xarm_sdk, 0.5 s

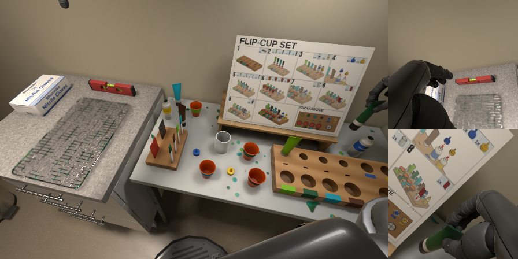R 299 -690 232, 2 -1 -100, 95 -32 2, 6, tips 14 35 124, 24 55 126, 5 57 125, -10 42 57, -22 41 51. L 582 92 513, 0 0 -100, -100 0 0, 96, tips 15 12 123, 21 -106 124, 4 -106 125, -13 -107 122, -28 -104 102. Base. Head -17 50. Camera 69 -26 618, 61 -19 -77, -29 -96 0
right.set_servo_cartesian([298.9, -689.9, 232.2, 178.8, 0.4, 71.5])
right.set_gripper_position(57)
right.move_thumb(14.4, 34.5, 124.0)
right.move_index(23.9, 55.3, 125.6)
right.move_middle(5.5, 56.7, 124.9)
right.move_ring(-10.3, 41.7, 56.7)
right.move_little(-21.6, 41.3, 51.0)
left.set_servo_cartesian([582.1, 91.6, 513.2, 179.9, 0.0, -90.0])
left.set_gripper_position(850)
left.move_thumb(15.1, 12.0, 123.1)
left.move_index(21.1, -105.7, 124.2)
left.move_middle(4.0, -106.2, 125.3)
left.move_ring(-12.5, -106.9, 121.5)
left.move_little(-28.1, -104.4, 102.2)
base.move(0.0, 0.0, 0.0)
head.move(-17.1, 49.9)

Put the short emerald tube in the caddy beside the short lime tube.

right.set_servo_cartesian([259.6, -578.8, 233.9, 179.3, -0.3, 65.9])
right.set_gripper_position(0)
right.move_thumb(17.7, 57.2, 115.4)
right.move_index(21.8, 43.6, 121.6)
right.move_middle(5.2, 47.0, 120.3)
right.move_ring(-10.5, 41.8, 56.7)
right.move_little(-21.2, 41.3, 50.7)
left.set_servo_cartesian([580.4, 91.7, 513.8, 179.9, 0.0, -90.0])
base.move(0.0, 0.1, 0.0)
head.move(-17.0, 49.9)
